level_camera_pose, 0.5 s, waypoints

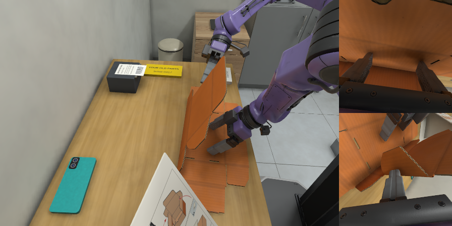R 122 435 619, -38 62 -69, -9 -76 -64, 0. L 141 545 463, -65 75 10, -15 0 -99, 93. Base. Camera 566, 0 69 73, 100 0 0
R531609405462562431491424436000 L535636366435575510485500401093 B500500500

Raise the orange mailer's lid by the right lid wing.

R541617403464562431491424436000 L535638366437577510484500401094
